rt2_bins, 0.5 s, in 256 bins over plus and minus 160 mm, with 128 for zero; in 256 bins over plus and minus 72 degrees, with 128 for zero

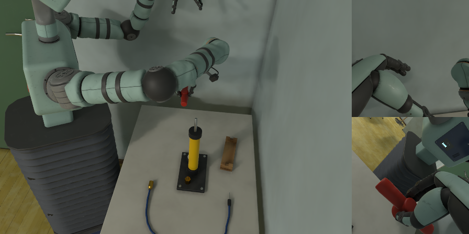R 434 -232 1084, 1 1 -100, -91 42 -1, 20, tips 13 21 104, 17 53 105, 4 55 105. L 522 -22 1300, -13 -80 -59, -94 28 -18, 81, tips 13 10 103, 18 -89 104, 3 -90 105. Base. Camera 96 -1040 1799, 26 68 -69, 94 -35 0

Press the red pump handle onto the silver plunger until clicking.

0 129 59 130 128 128 122 237 128 128 128 128 128 128 128 128 128 128 127 128 128 128 128 0 128 128 128 128 128 128 128 128 128 128 128 128
